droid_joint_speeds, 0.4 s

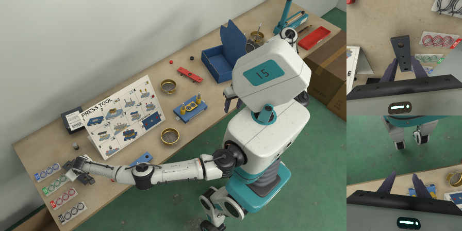R joints 118 38 -102 135 -71 79 -66, 284 -121 979, 0 0 -100, 37 93 0, 59. L joints 85 60 -111 34 120 -48 -20, 581 689 848, 45 11 -89, -24 97 0, 48. Torso joints 350. Base. Camera -179 702 2172, 43 -38 -82, -65 -76 0

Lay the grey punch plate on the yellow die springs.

[0.00, 0.00, 0.00, 0.00, 0.00, 0.00, 0.00, 0.54, 0.54, 0.17, 0.15, 0.20, -0.31, -0.56, -0.25, 0.70, 0.000, 0.000, 0.000, 0.000]
